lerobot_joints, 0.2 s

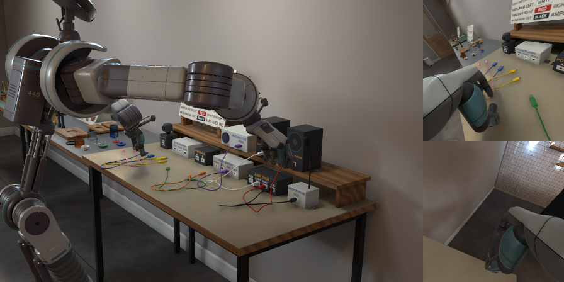R joints 127 77 -125 122 -129 94 -36, 579 -513 1037, 25 0 -97, -1 -100 0, 20, tips 24 30 133, 25 86 135, 9 54 93. L joints 107 61 -129 129 -145 89 -21, 530 351 878, 22 -7 -97, -30 -95 0, 9, tips 24 -37 133, 26 -79 135, 9 -54 92. Torso joints 525. Base. Camera -589 -1731 1571, 57 78 -26, 81 -59 0
{"right_j1.pos": 126.6, "right_j2.pos": 76.7, "right_j3.pos": -125.0, "right_j4.pos": 122.3, "right_j5.pos": -129.0, "right_j6.pos": 94.1, "right_j7.pos": -36.3, "right_grip.pos": 17, "right_thumb_x.pos": 24.0, "right_thumb_y.pos": 29.8, "right_thumb_z.pos": 133.4, "right_index_x.pos": 25.3, "right_index_y.pos": 86.5, "right_index_z.pos": 135.3, "right_middle_x.pos": 8.8, "right_middle_y.pos": 54.3, "right_middle_z.pos": 92.6, "left_j1.pos": 107.4, "left_j2.pos": 61.1, "left_j3.pos": -129.1, "left_j4.pos": 128.8, "left_j5.pos": -144.7, "left_j6.pos": 88.7, "left_j7.pos": -20.9, "left_grip.pos": 8, "left_thumb_x.pos": 23.9, "left_thumb_y.pos": -37.2, "left_thumb_z.pos": 133.1, "left_index_x.pos": 26.1, "left_index_y.pos": -79.0, "left_index_z.pos": 135.1, "left_middle_x.pos": 8.9, "left_middle_y.pos": -54.4, "left_middle_z.pos": 92.3, "t1.pos": 524.6, "forward.pos": 0.0, "left.pos": 0.0, "turn_left.pos": 0.0}

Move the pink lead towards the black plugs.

{"right_j1.pos": 126.4, "right_j2.pos": 76.5, "right_j3.pos": -125.1, "right_j4.pos": 122.2, "right_j5.pos": -129.0, "right_j6.pos": 94.1, "right_j7.pos": -36.1, "right_grip.pos": 17, "right_thumb_x.pos": 23.9, "right_thumb_y.pos": 29.7, "right_thumb_z.pos": 133.4, "right_index_x.pos": 25.2, "right_index_y.pos": 86.4, "right_index_z.pos": 135.3, "right_middle_x.pos": 8.9, "right_middle_y.pos": 54.2, "right_middle_z.pos": 91.9, "left_j1.pos": 105.3, "left_j2.pos": 69.2, "left_j3.pos": -130.0, "left_j4.pos": 129.2, "left_j5.pos": -151.0, "left_j6.pos": 84.0, "left_j7.pos": -27.8, "left_grip.pos": 8, "left_thumb_x.pos": 24.0, "left_thumb_y.pos": -36.6, "left_thumb_z.pos": 133.0, "left_index_x.pos": 26.2, "left_index_y.pos": -79.5, "left_index_z.pos": 135.3, "left_middle_x.pos": 8.9, "left_middle_y.pos": -54.4, "left_middle_z.pos": 92.5, "t1.pos": 525.6, "forward.pos": 0.0, "left.pos": 0.0, "turn_left.pos": 0.0}
